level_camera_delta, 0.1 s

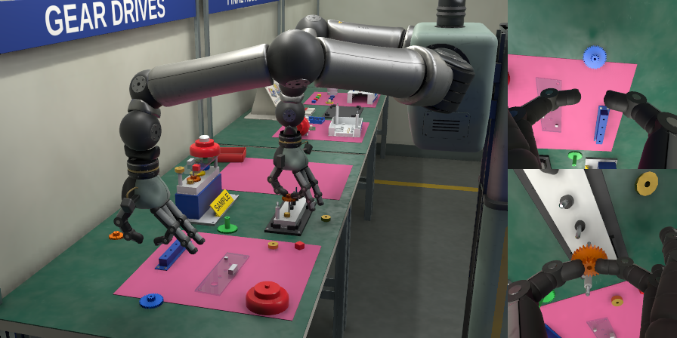R 91 569 1452, 1 100 0, 83 -1 -56, 9, tips 0 -17 129, 23 78 145, 0 10 130, -23 78 145. L -215 506 1050, 0 100 0, -96 0 27, 23, tips 0 21 129, 23 -103 129, 0 -19 130, -23 -101 131. Base. Camera 642, 0 32 95, 100 1 0

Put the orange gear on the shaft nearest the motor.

R500503500500500500491t500505498i500500500m500493496r500500500 L500500500500500500501t500500500i500500500m500500500r500497497 B500500500
